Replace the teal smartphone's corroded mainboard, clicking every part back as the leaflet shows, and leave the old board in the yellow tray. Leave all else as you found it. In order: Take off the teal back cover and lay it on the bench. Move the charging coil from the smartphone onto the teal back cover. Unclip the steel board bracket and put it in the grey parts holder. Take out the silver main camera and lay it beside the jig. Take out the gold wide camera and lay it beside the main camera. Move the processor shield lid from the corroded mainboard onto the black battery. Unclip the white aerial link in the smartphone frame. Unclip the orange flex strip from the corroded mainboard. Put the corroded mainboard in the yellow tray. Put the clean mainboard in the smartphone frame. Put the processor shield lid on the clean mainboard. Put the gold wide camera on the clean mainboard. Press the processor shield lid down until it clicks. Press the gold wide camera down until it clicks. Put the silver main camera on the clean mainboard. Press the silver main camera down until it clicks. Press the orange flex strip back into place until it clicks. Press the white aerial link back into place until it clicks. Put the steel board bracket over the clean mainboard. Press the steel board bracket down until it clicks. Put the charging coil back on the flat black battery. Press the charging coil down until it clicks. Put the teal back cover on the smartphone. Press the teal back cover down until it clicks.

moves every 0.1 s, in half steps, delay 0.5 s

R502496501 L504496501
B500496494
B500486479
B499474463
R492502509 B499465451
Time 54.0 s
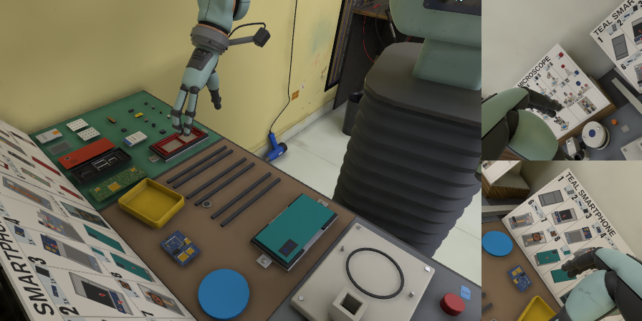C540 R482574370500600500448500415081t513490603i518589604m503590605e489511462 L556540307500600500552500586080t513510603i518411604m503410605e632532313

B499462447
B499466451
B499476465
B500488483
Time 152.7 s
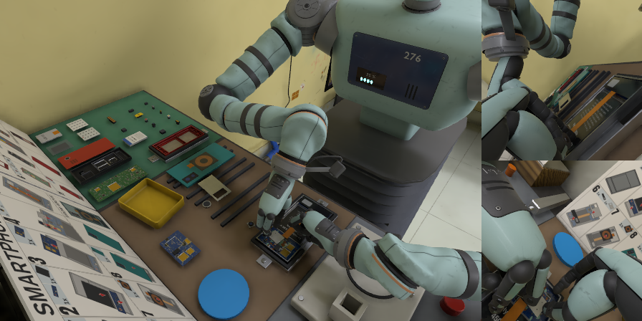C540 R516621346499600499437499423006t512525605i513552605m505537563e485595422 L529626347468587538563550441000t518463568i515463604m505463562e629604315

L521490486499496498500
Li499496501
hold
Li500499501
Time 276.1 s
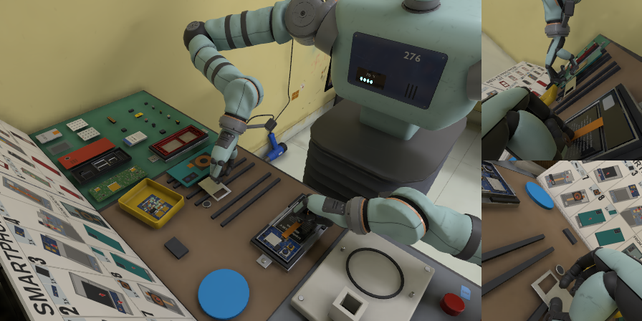C540 R490626385495600492448491415007t514526591i515553591m505537562e471574475 L532626354464591521584541464000t518463567i514460604m505463562e635599312

L502476501i499497501
L500476500i499497501
L500484500i499497501
L502494501i499495502
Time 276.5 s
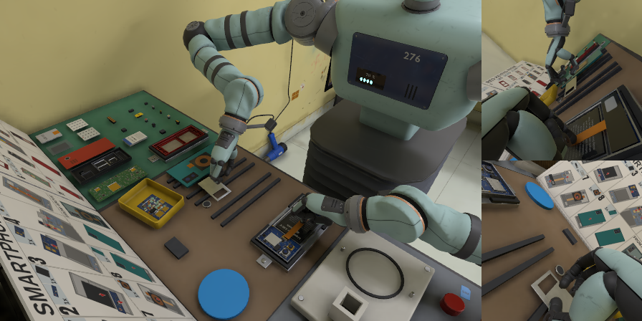C540 R490626385495600492448491415007t514526591i515553591m505537562e471574475 L532625355465591521584541464000t518463568i516467602m505463562e635599312

hold
Li500498501
hold
L502506501
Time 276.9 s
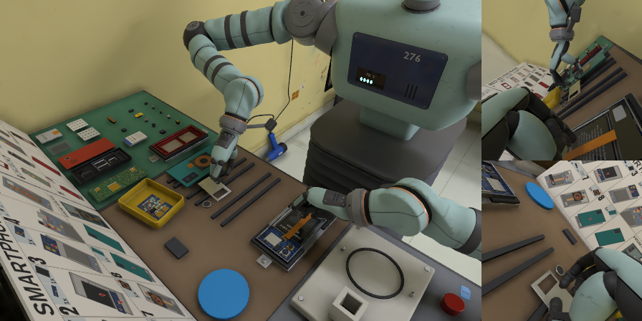C540 R490626385495600492448491415007t514526591i515553591m505537562e471574475 L532621354465591521584541464000t518463567i515464603m505463562e634597310

L502514501e503512510
L502516501e503514510
L501516502
L501514502
L502510499
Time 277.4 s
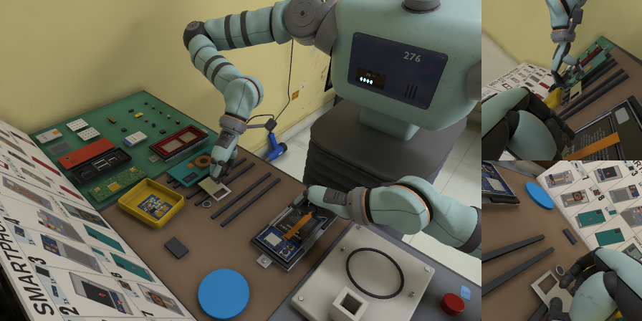C540 R490626385495600492448491415007t514526591i515553591m505537562e471574475 L532620355465591521584541464000t518463567i515460605m505463562e634597310

L504508499
L506508500
L506510500
L506514498
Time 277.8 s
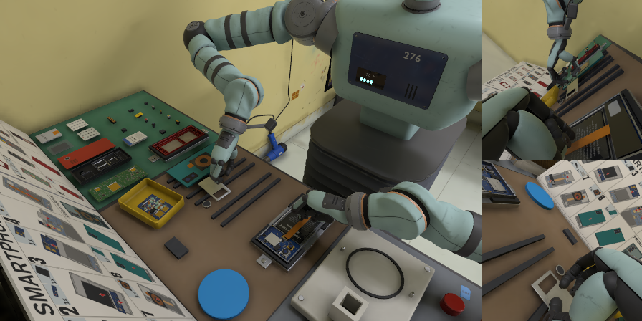C540 R490626385495600492448491415007t514526591i515553591m505537562e471574475 L532624355465591521584540464000t518463567i515460605m505463562e635599312

L504520499i500503499
L504522499
Li500505498
hold
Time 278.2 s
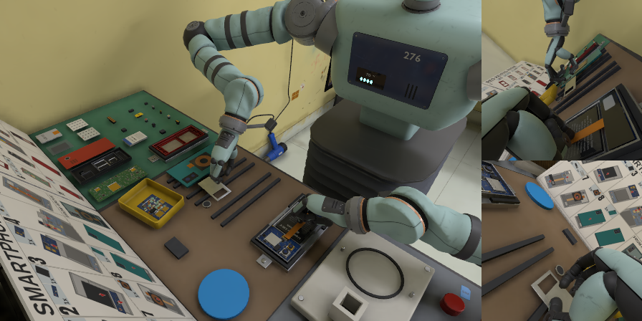C540 R490625385495600492448491415007t514526591i515553591m505537562e471574475 L532626354465591521584541464000t518463567i515458605m505463562e636600312

L499522498
Li502510497
L498518499i502512496
L498516499
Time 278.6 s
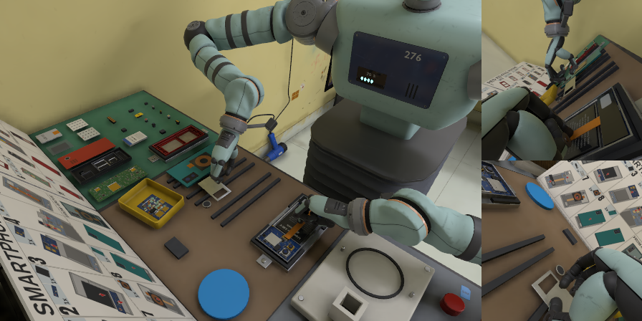C540 R490625385495600492448491415007t514526591i515553591m505537562e471574475 L533627354464591521583542464000t518463567i514455606m505463562e637600313

L496512501i501509497
L498508501i501510497
L498506501i502510497
L498502501i502510496
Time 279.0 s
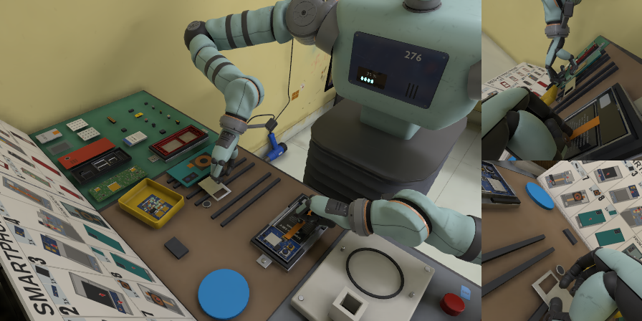C540 R490626385495600492448491415007t514526591i515553591m505537562e471574475 L533627354463590522583542464000t518463567i513454606m505463562e637600312

L500500500
L500496500
L501494502i501509496
L502490501
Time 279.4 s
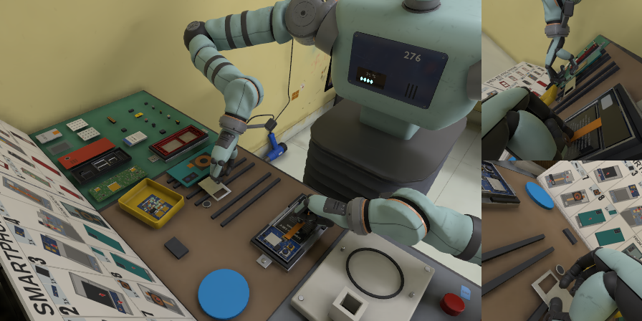C540 R490626385495600492448491415007t514526591i515553591m505537562e471574475 L532626354464591521584541464000t518463567i514458605m505463562e636600312

L502484501
L501480502i500498501
L501476502i499496502
L501476502i499495502
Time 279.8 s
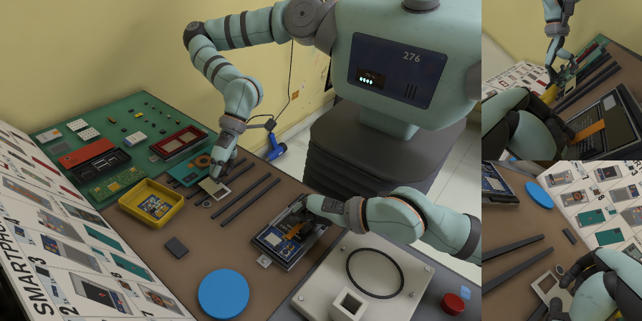C540 R490626385495600492448491415007t514526591i515553591m505537562e471574475 L532626354465591521584541464000t518463567i515461604m505463562e635600312

L502484501i499496502
Li499495502
Li499497501
hold
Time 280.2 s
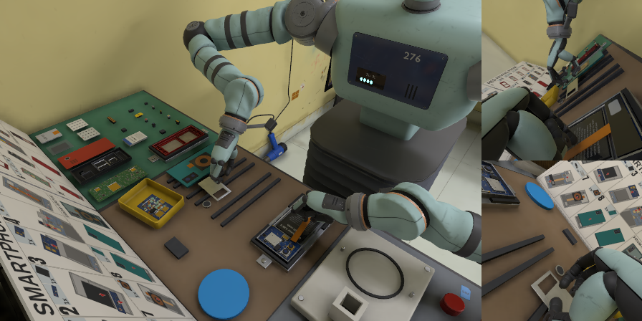C540 R490625385495600492448491415007t514526591i515553591m505537562e471574475 L532623354465591521584540464000t518463567i516468601m505463562e635599311

R502498499500498500500
R510494491500488500500 L505486496
R517490480502476499500 L511474488500502500500
R521488473502468499500e491486477 L526476468501508502500
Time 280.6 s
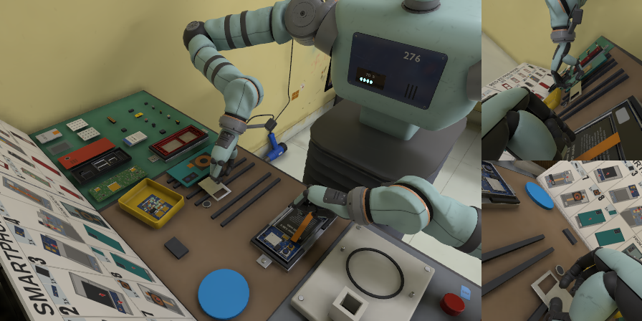C540 R490626385495600492448491415007t514526591i515553591m505537562e471574475 L532620355465591521584540464000t518463567i515461604m505463562e634597310

R522488469502466499500 L540484445501512502500e548446478
R524488468502464499500 L549486432502512501500e556448484
R525486470499464498500 L553486431503512503500e557460494
R523486471499464498500 L549486432501512504500e549476503
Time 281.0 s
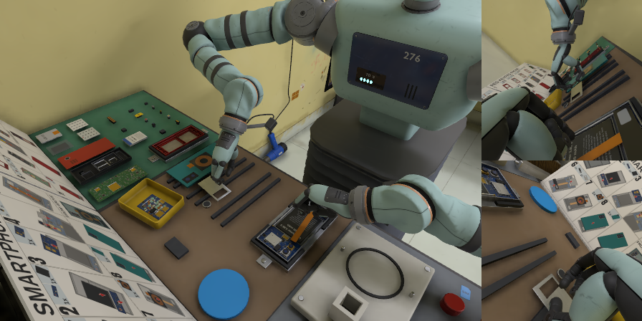C540 R492625382496600493457492410007t514526591i515553591m505537562e470574473 L533618353465591521584540463000t518463567i515460604m505463562e635595309

R523488471502464499500 L545486439501514502500
R525490470502464499500 L537490454502512501500
R525492470502466499500 L525492470
R527492469500466500500 L514494483500504500500
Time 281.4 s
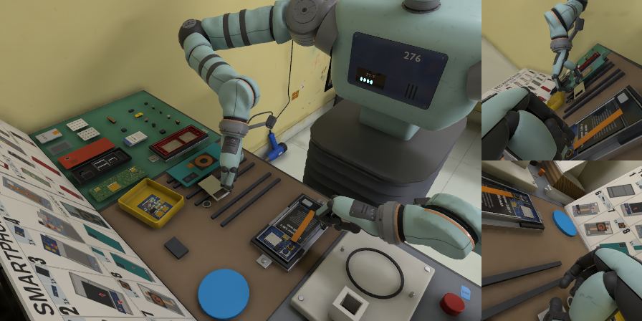C540 R496623376498600493479493402007t514526591i515553591m505537562e469572469 L541615342466591524580542457000t518463567i515460604m505463562e644586306

R530492466499464498500
R531494464499464498500
R534498465500464500500
R534498465498464501500
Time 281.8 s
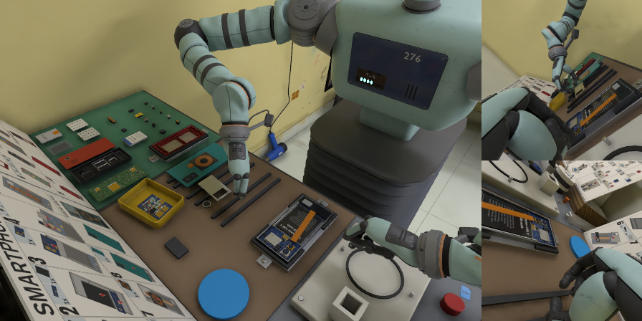C540 R502621368500600495509495401007t514526591i515553591m505537562e467569460 L550613329466590529575544451000t518463567i515460604m505463562e654582307

R534498465498464501500
R534498465500466500500
R534498465500466500500
R530498468500468500500 L501498502
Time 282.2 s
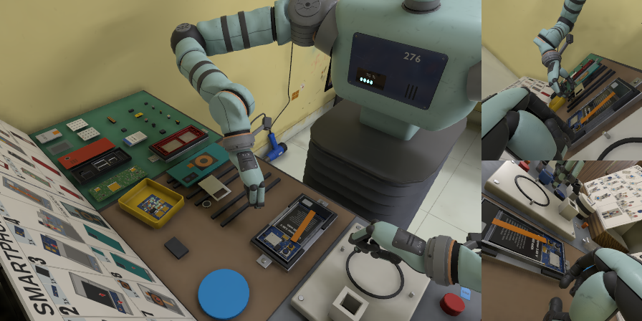C540 R507621361502600495533495406007t514526591i515553591m505537562e467569453 L551613328466590529575544450000t518463567i515460604m505463562e654582307

R528496473500472500500
R518496484498482501500
hold
hold
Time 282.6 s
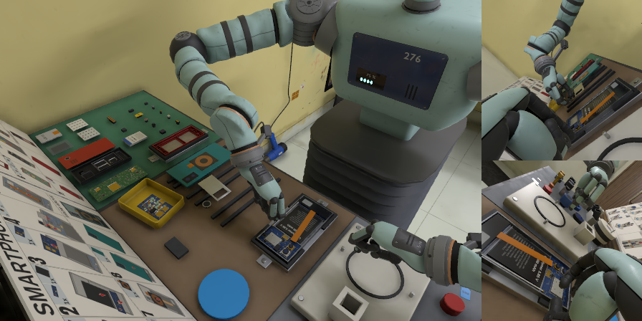C540 R515621353503600496557495418007t514526591i515553591m505537562e468571441 L551613328466590529575544450000t518463567i515460604m505463562e654582307

R501496504499500498500
hold
R501498502500500500500
hold
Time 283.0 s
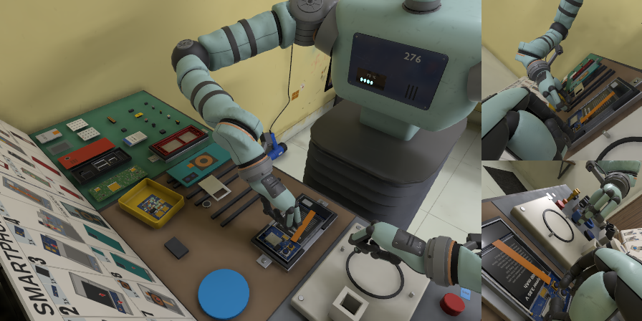C540 R520621348503600496570495429007t514526591i515553591m505537562e470572432 L551613328466590529575544450000t518463567i515460604m505463562e654582307

hold
R499498502
hold
R499498504
hold
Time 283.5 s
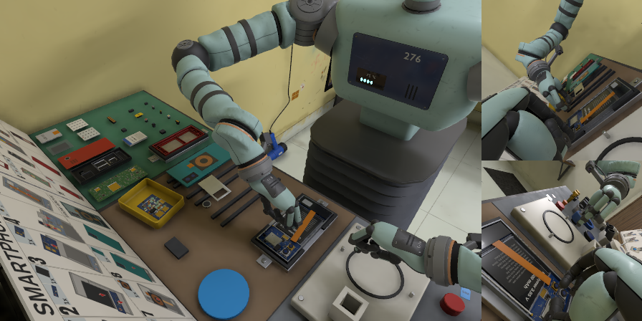C540 R520621348504600496570494429007t514526591i515553591m505537562e471572432 L551613328466590529575544450000t518463567i515460604m505463562e654582307

hold
R512504492500490500500t501501500
R524514483500480500500i500499500
R533520476500476500500t500501500
R533522478498476501500
R521520488498484499500
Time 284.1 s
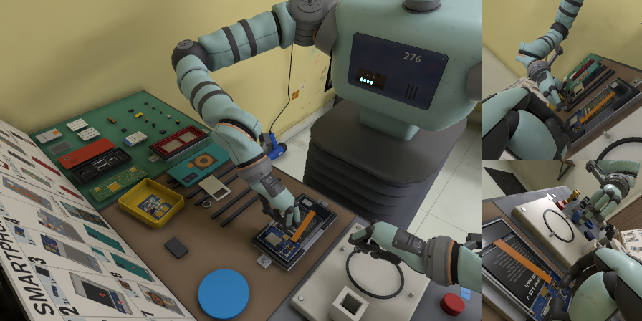C540 R519621349504600496570494429007t514526591i515553591m505537562e470572432 L551613328466590529575544450000t518463567i515460604m505463562e654582307

R508516498
R501510502
R501506502
R501502502
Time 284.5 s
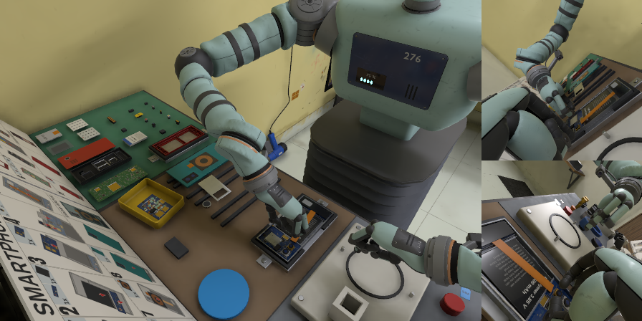C540 R525625344505600497580494440006t515526591i515553591m505537562e475577424 L551613328466590529575544450000t518463567i515460604m505463562e654582307

hold
hold
R501498502t500502500i500497500
R499500502501500502500t500504500i500495500
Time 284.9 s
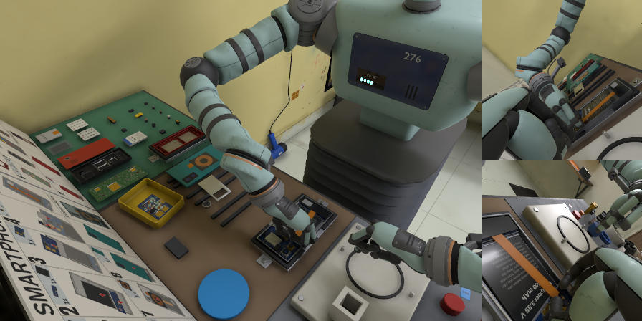C540 R526628343506600497583493444005t514526591i515553591m505537562e476579423 L551613328466590529575544450000t518463567i515460604m505463562e654582307

hold
Rt500503500i500495500
Rt500500499i500499499
Rt501501498i501498498m500500497
hold
